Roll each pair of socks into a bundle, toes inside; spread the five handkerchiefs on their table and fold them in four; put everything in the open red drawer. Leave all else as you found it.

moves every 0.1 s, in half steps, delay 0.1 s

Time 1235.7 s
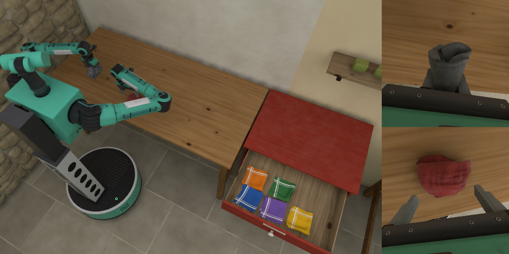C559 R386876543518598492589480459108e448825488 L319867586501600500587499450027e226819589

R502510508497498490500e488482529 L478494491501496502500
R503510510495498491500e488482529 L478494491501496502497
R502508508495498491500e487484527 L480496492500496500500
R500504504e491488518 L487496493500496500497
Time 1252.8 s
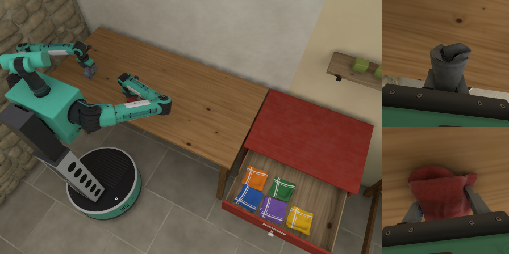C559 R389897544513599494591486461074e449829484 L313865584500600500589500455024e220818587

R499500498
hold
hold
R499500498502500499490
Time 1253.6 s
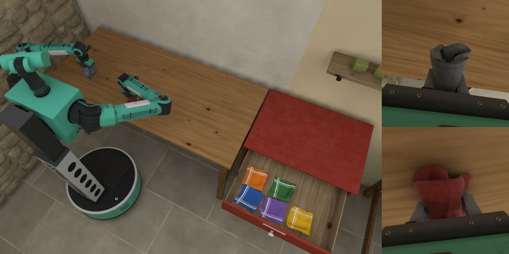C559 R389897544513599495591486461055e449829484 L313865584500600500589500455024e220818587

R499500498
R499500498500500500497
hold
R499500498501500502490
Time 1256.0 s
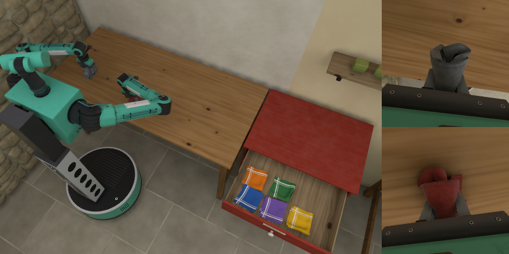C559 R389897544513599495591486461030e449829484 L313865584500600500589500455024e221818587

R499502498501500502494
hold
R499500498e498494505
R499488498
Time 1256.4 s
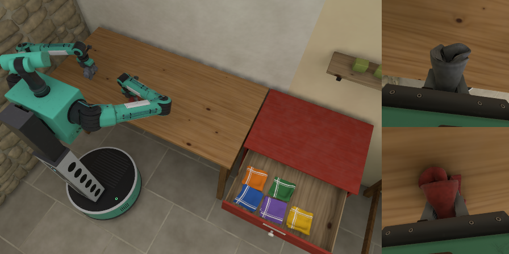C559 R389897544513599495591486461027e449829484 L313865584500600500589500455024e221818587

R499474498
R499466498500500500496
R499462498500500500509
R501466497 L499498498
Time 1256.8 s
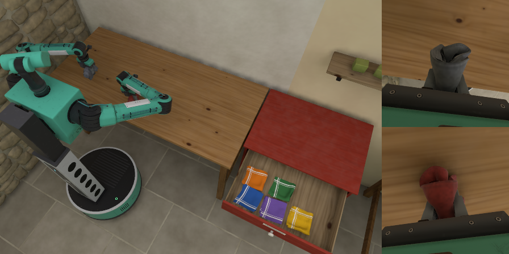C559 R389892544513599495591486461026e450826484 L313866584500600500589500455024e220818587

R502480499
R499492498
R499498498
hold
hold
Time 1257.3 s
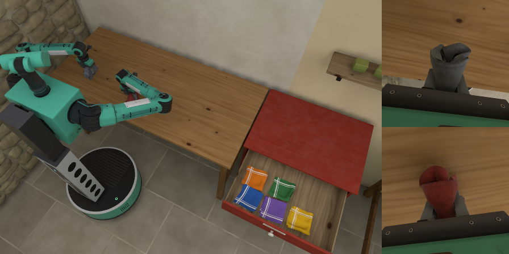C559 R389888544513599495591486461027e450824484 L313866584500600500589500455024e220818587

hold
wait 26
R498470496503510505496
R496444493505518509504
R498436492507522510500
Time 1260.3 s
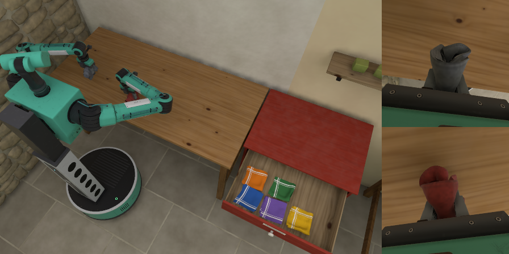C559 R389884544510599495589489457024e451824483 L313866584500600500589500455024e220818587

R498442492507522510505
R500452496505522511500
R501464497505524509500
R504478495505528506500 L501498497
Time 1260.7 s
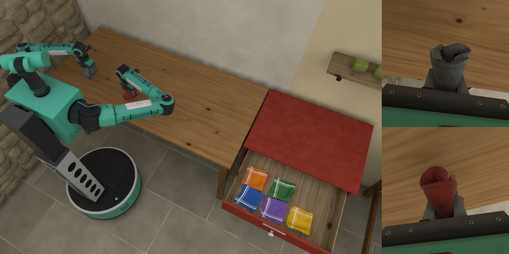C559 R388873542502600499582498442023e454820479 L313865584500600500589500455024e220818587

R506486495506534504500 L504498495
R508490494505536502507e506496486 L508498494
R511490495504536500500 L511498495
R512490494504536500500 L514498493
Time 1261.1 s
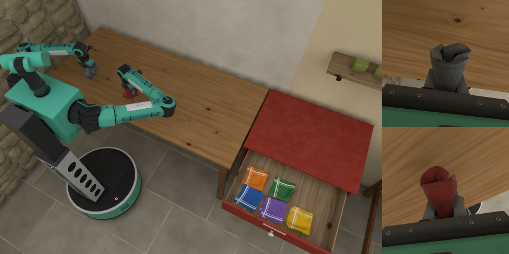C559 R390870542500600503567502426023e456820475 L314866583500600500589500455024e221818587

R514492493505538502500 L520498490
R516494492505538502500 L523498488
R518492491504536500500 L527498486
R520492492504536500500 L530500485
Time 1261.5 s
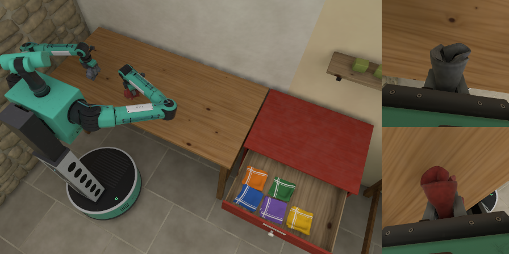C559 R393868540500600507541506409023e458820470 L319866581500600500589500455024e226819588

R520494492504538500500 L532500484
R522494491505538502500 L536500482
R526494489505536502500 L540498482
R528494488504536500500 L542498481
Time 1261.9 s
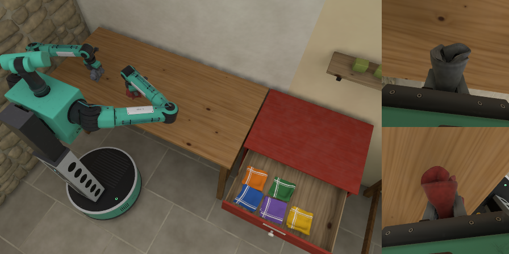C559 R399867539501599510514510401023e459820465 L327866578500600500589500455024e234821590

R529494490504536500500e509492473 L544500480
R529496490504536500500e509490473 L545500479
R530496489504536500500 L549500477
R535496489505538502500 L553500477
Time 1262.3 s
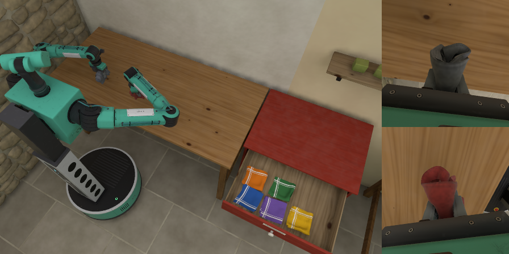C559 R405866537504599513487513402023e461818458 L337866574500600500589500455024e245822591

R537498488505538502500 L555498476
R537498488504536500500 L556498474
R533496490504534500500 L554498474
R521498494504522500500 L533498485e538496499
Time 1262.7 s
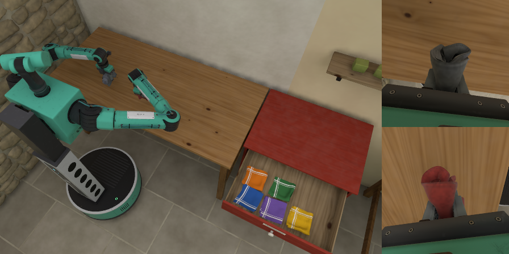C559 R414866534507599515460516410022e462818451 L350866569500600500589500454024e259824591

L509498495
L496500500499500498500
L495500498
hold
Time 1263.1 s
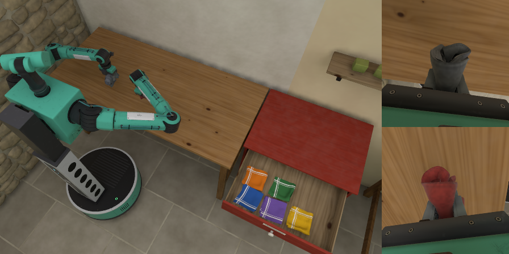C559 R415866534508598516455518413022e463817448 L352867568500600500589500455024e263823591

hold
hold
L497498499
hold
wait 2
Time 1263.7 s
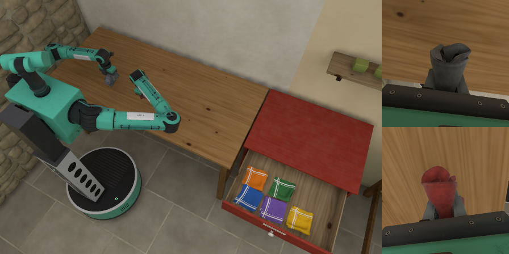C559 R415866534508598516455517412022e463817448 L353866568500600500589500454024e263824591

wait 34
B500499500
B500496500
B499492500
B499488500
B499484500
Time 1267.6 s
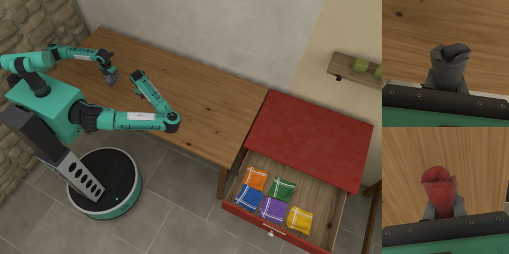C559 R416866534508598516455517412022e464817447 L353866567500600500589500454024e265824590

B499480500
B498477500
B498473500
B498469500
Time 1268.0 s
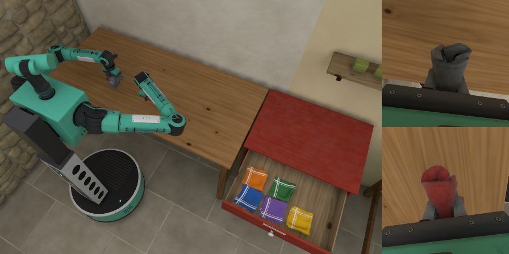C559 R424866529508598516455517412022e471817443 L361867563500600500589500454024e272824586

B498466500
B498463500
B497459499
B497455499
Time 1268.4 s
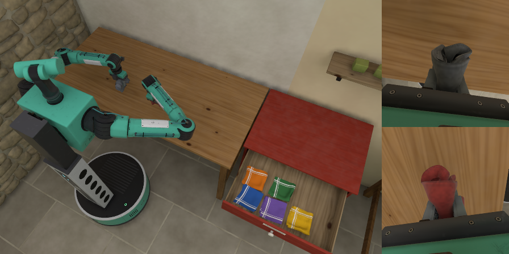C559 R437866522508598516455517412022e484817436 L374866555500600500589500454024e285824578

B497452500
B497449500
B496447500
B496444500
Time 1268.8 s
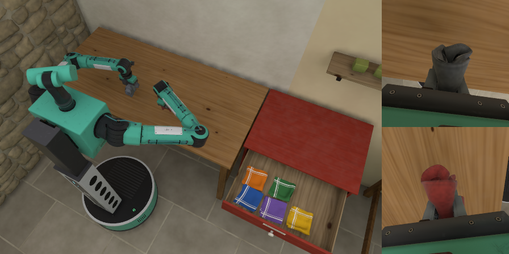C559 R455866511508598516455517413022e502817425 L392866544500600500589500454024e303824568

B496441500
B496439500
B496437499
B496435499
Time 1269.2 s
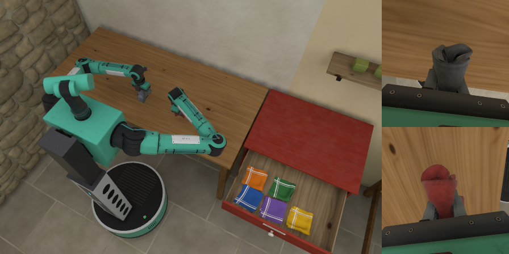C559 R477866498508598516455517413022e524817412 L414866531500600500589500454024e325824555

B495433500
B495431500
B495430500
B495429500
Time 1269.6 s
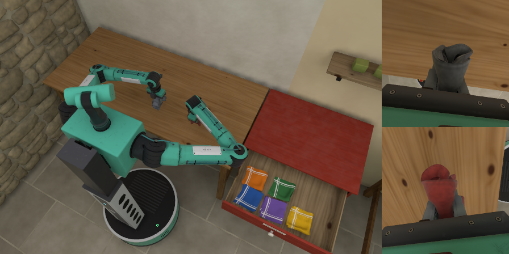C559 R502866482508598516455517413022e550817396 L440866516500600500589500454024e351824540

B495427500
B495426499
B495426499
B495425500
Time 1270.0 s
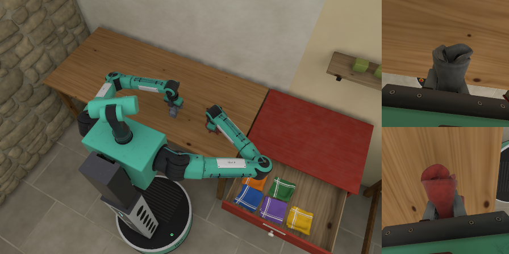C559 R526866468508598516455517413022e577817380 L464866502500600500589500454024e378824523

B495425500
B495425500
B495425499
B495425499
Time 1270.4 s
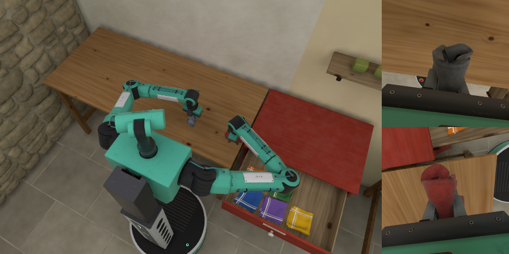C559 R559866449508598516455517413022e606817363 L496866483500600500589500454024e407824506

B495426500
B495426500
B495427500
B495429500
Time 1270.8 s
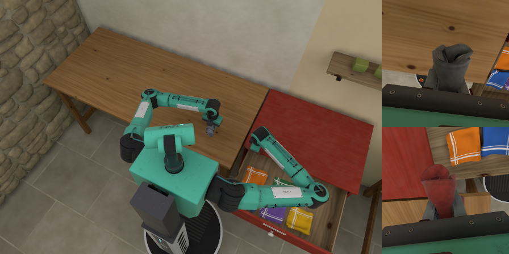C559 R584866434508598516454517413022e634817346 L521866468500600500589500454024e435824490

B496430500
B496431499
B495433499
B495436500
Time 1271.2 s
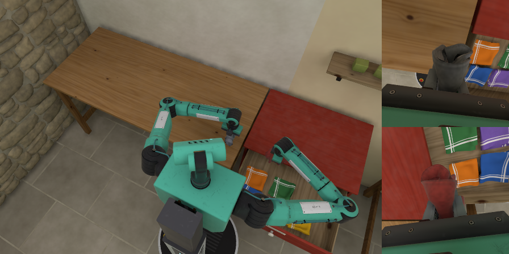C559 R614866416508598516454517413022e661817330 L551866450500600500589500454024e462824474

B496437500
B496440500
B496442500
B497445500
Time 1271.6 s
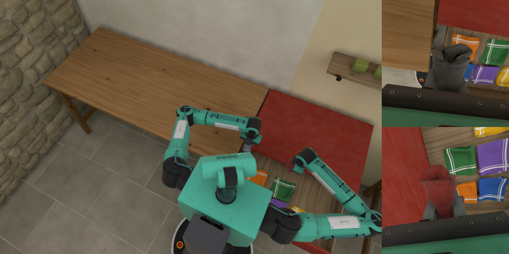C559 R638866402508598516454518413022e684817315 L575866436500600500589500454024e486824460

B497447499
B496450499
B496453500
B497457500
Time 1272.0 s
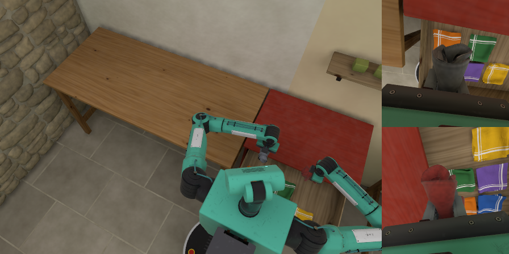C559 R656866391508598516454517413022e705817303 L593867425500600500589500454024e506824448

B498460500
B498463500
B498466500
B498470500
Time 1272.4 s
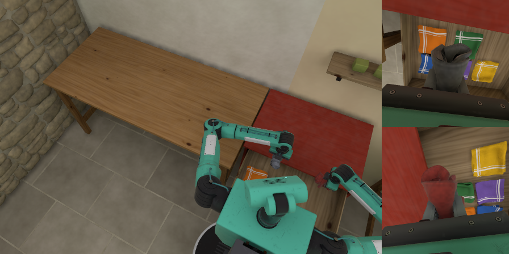C559 R672866381508598516454518413022e720817294 L609866415500600500589500454024e522824438

B498474500
B498478500
B499481500
B499485500
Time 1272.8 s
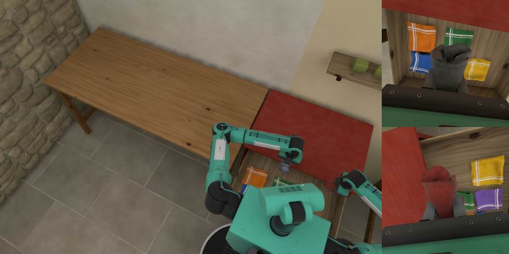C559 R684866374508598516454517413022e730817288 L621866408500600500589500454024e532824432

B499489500
B499493500
hold
hold
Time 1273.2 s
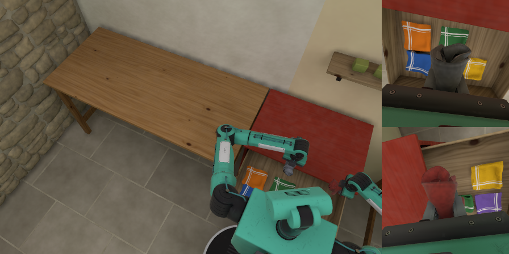C559 R688866371508598516454517413022e735817285 L626866405500600500589500454024e536824429

hold
hold
hold
hold
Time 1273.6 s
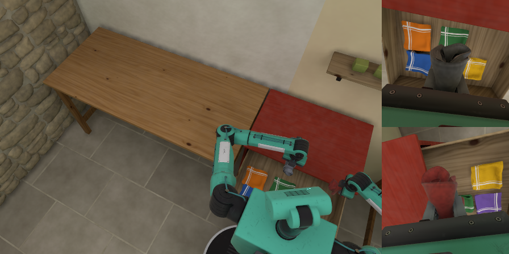C559 R688866371508598516454517413022e735817285 L625866405500600500589500454024e536824429

hold
hold
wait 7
R498524501504500498500
R497550504509500495500
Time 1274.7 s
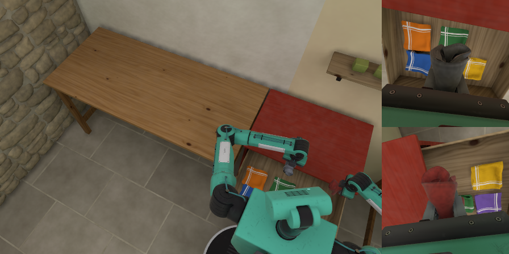C559 R688866371508598516454517413022e735817285 L626866405500600500589500454024e537824429

R499558503511500495500
R499558503511500495500
R499556503511500495500
R497556504511500495500
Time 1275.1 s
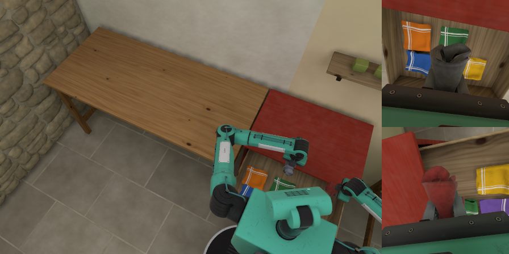C559 R688877372511597521455524414022e733822282 L626866405500600500589500454024e537824429

R499556503511500495500e493520495
R499554503511500495500
R500554504511500495500
R500556504509500495500
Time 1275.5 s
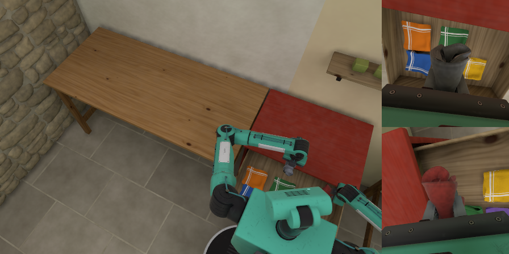C559 R689891373515594529457533416022e732827280 L626866405500600500589500454024e537824429

R499556503507500496500
R499556503
R500556504504500498500e491520509
R503558505
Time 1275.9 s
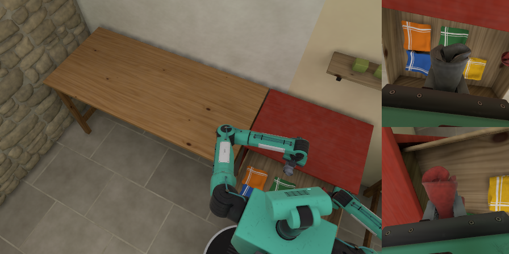C559 R689904374517593534458538418022e730833280 L626866405500600500589500454024e537824429

R501558506504502498500
R500558504
R502554504504500498500
R500548504
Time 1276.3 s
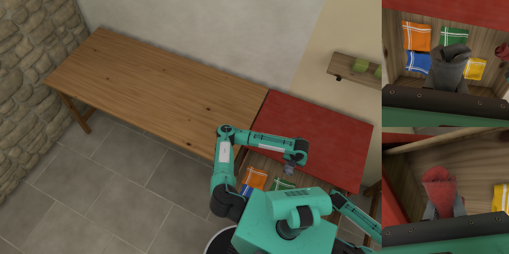C559 R690918376518592535458540419022e727839281 L626866405500600500589500454024e537824429

R499542503504500498500e479536495
R499536503e476542488
R501530502e479536490
R501526502502500499500e484526495
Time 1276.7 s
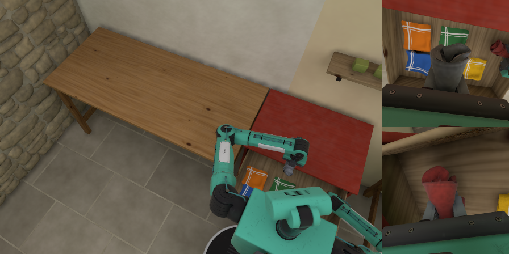C559 R690928377519591537458541419022e723846280 L626866405500600500589500454024e537824429

R498524501
R497522499
R498518501
R498516501
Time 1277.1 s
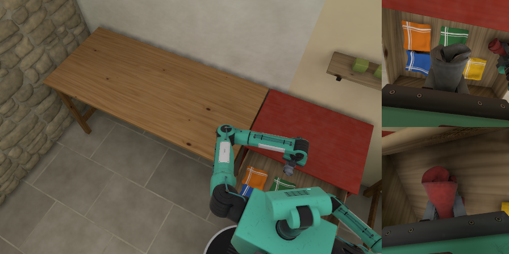C559 R691934377519591537459542419022e720850279 L626866405500600500589500454024e537824429

R499512498
R499508498e490512498
hold
hold
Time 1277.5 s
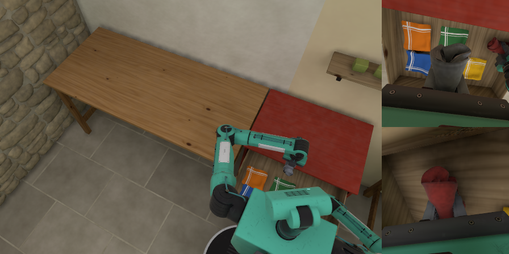C559 R691937377519591537459542419022e719852279 L626866405500600500589500454024e537824429

hold
hold
hold
L497498499
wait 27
R498500501502500499510
R499500503500500500511
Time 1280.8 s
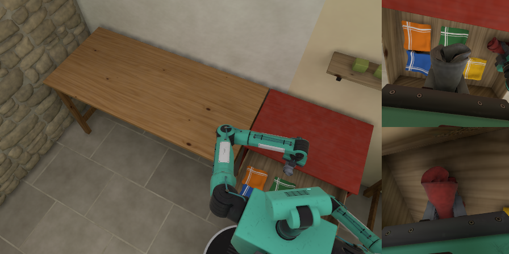C559 R691937377519591538459542419022e718853279 L625866405500600500589500454024e536824429

R499498503
R502496504500500500509
R502496504
R502496504502500499509
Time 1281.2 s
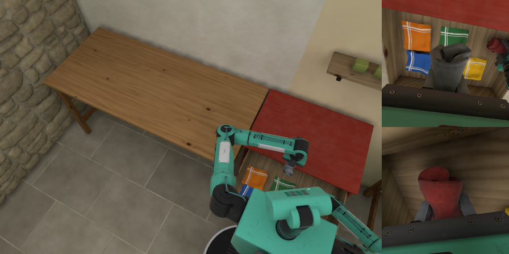C559 R691937378519591537459542419043e718853279 L625866405500600500589500454024e536824429

R499494503
R499494503499500498509
R500494504
R502494504500500500508
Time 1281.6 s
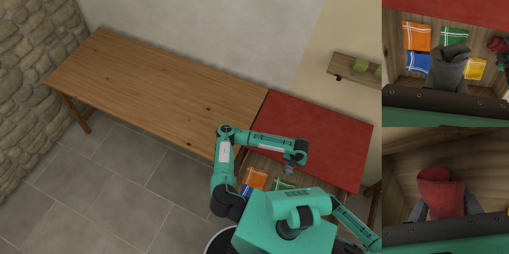C559 R691936379520591537459542419061e718853280 L625866405500600500589500454024e536824429

R502492504
R503492505500500500509
R501492506
R500492504
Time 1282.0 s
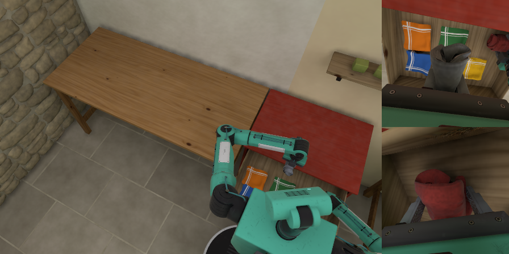C559 R692935380519591537459542419078e719852280 L625866405500600500589500454024e536824429

hold
hold
hold
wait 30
R499496498500500500505
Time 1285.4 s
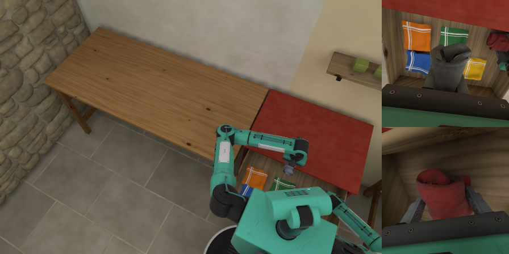C559 R692935380519591537459542419078e719852281 L625866405500600500589500454024e536824429

R498492496500500500509
R497488495
R495486494500500500505
R495484494
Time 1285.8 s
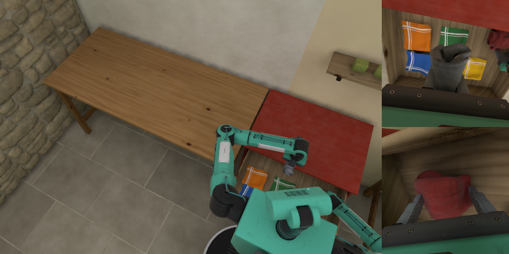C559 R692933380519591537459542419092e719852280 L625866405500600500589500454024e536824429

R494480492500500500503
R495474489
R494468488
R491460487
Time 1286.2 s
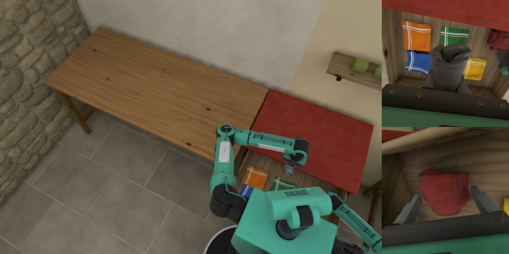C559 R691929378519591537459542419095e720850278 L625866405500600500589500454024e536824429

R490452485500500500505e514480493
R490448485e514478493
R491446482500500500503e513478491
R490446480498500501500e514476493
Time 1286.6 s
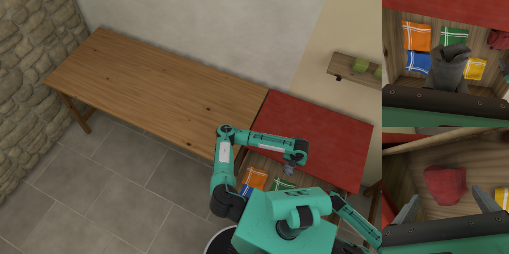C559 R689918375519591537459542419103e723846276 L625866405500600500589500454024e536824429

R492444480496500502500
R494442479495500503500
R497438477494500501505
R498438474494500501500
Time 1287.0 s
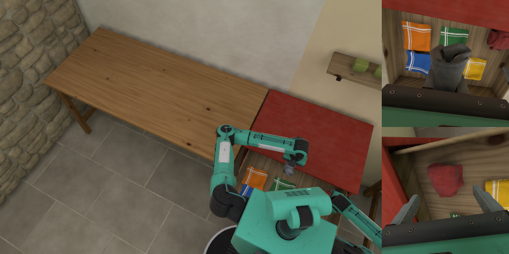C559 R688906370518592535458539418108e726840273 L626866405500600500589500454024e537824429

R500440473495500503500
R500442473495500503500
R499446471495500503500e514464488
R501450470495500503500
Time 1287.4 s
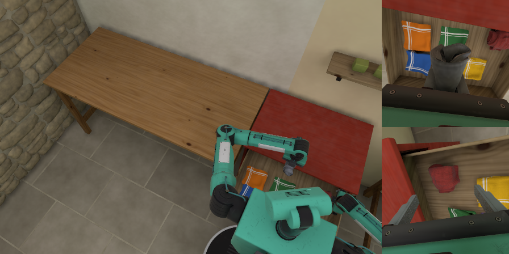C559 R688893364516594531458535416108e729834269 L626866405500600500589500454024e537824429

R502454470493500504500
R504456469493500504500
R508458467493500504500
R510460466493500504500
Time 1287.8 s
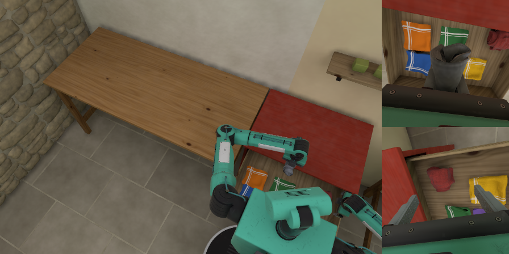C559 R690884357513595527457530415108e732826265 L626866405500600500589500454024e537824429

R510460463493500504500
R512460462492500502500
R514464461492500502500
R518466460495500503500
